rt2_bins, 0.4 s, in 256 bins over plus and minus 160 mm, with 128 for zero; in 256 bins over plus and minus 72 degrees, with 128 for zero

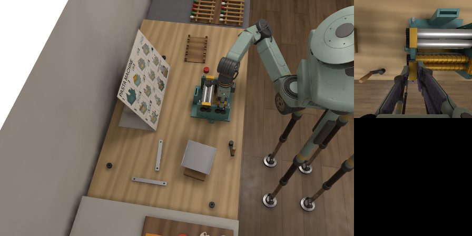R 538 34 144, 0 0 -100, 0 -100 0, 17. Base. Camera 583 918 1387, 10 -52 -85, -99 -16 -2

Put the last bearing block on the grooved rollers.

0 128 128 126 128 128 128 255 128 128 128
